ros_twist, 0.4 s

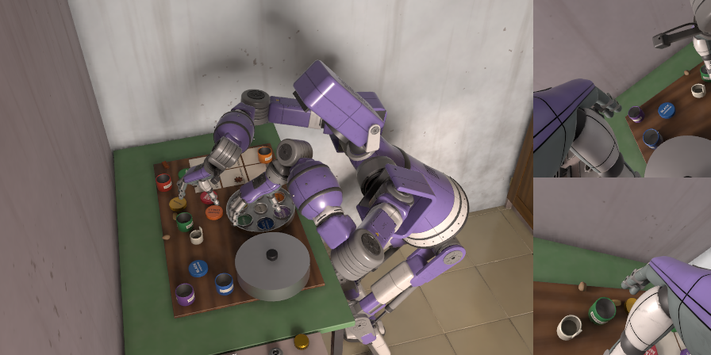R 600 -61 164, 0 0 -100, 87 -50 0, 96, tips 15 -12 123, 23 106 124, 6 106 125, -10 40 70. L 452 168 296, 0 0 -100, -100 0 0, 96, tips 15 12 123, 21 -106 124, 4 -106 125, -13 -107 122. Base. Camera 572 1262 1396, -10 -74 -67, -98 18 -5

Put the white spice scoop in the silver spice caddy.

right_twist: {linear: {x: 0.018, y: 0.020, z: -0.054}, angular: {x: 0.00, y: 0.00, z: 0.00}}
right_gripper: {position: 0.087}
right_thumb: {thumb_x: 0.001, thumb_y: 0.021, thumb_z: 0.002}
right_index: {index_x: 0.002, index_y: -0.031, index_z: 0.003}
right_middle: {middle_x: 0.002, middle_y: -0.024, middle_z: 0.000}
right_ring: {ring_x: 0.000, ring_y: 0.000, ring_z: 0.000}
left_twist: {linear: {x: 0.000, y: 0.000, z: 0.000}, angular: {x: 0.00, y: 0.00, z: 0.00}}
left_gripper: {position: 0.096}
left_thumb: {thumb_x: 0.000, thumb_y: 0.000, thumb_z: 0.000}
left_index: {index_x: 0.000, index_y: 0.000, index_z: 0.000}
left_middle: {middle_x: 0.000, middle_y: 0.000, middle_z: 0.000}
left_ring: {ring_x: 0.000, ring_y: 0.000, ring_z: 0.000}
cmd_vel: {linear: {x: 0.000, y: 0.000}, angular: {z: 0.000}}
